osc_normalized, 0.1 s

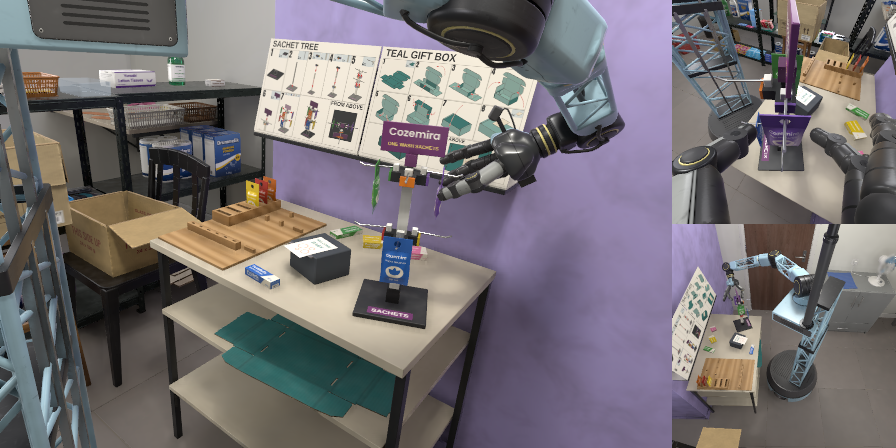R 685 11 300, -66 49 -57, 60 80 0, 72, tips 0 -49 176, 30 113 166, 0 46 178, -30 116 165. Base. Camera 111 -694 552, 39 84 -37, 92 -39 7

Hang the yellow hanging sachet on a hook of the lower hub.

[0.037, -0.034, 0.025, 0.001, -0.001, -0.015, 0.06, 0.000, 0.000, 0.000, 0.000, 0.000, 0.000, 0.000, 0.000, 0.000, 0.000, 0.000, 0.000, 0.000, 0.000, 0.000]
